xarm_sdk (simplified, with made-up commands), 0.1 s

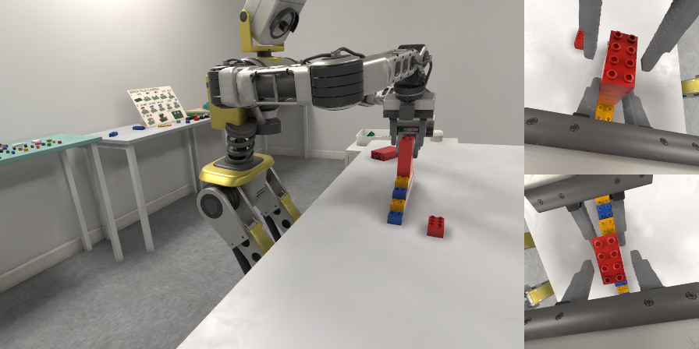R 436 7 171, 2 26 -97, 100 -5 0, 54. L 436 39 131, -5 -76 -64, -100 6 0, 31. Base. Camera 476 -887 373, -45 84 -31, 89 45 -7
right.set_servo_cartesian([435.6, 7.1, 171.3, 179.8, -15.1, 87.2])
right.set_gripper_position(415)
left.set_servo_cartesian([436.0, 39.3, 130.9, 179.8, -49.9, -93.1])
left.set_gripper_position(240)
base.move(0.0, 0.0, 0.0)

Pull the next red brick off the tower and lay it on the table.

right.set_servo_cartesian([435.5, 7.1, 171.6, 179.8, -15.1, 87.2])
right.set_gripper_position(106)
left.set_servo_cartesian([436.0, 39.3, 130.9, 179.7, -49.8, -93.1])
left.set_gripper_position(2)
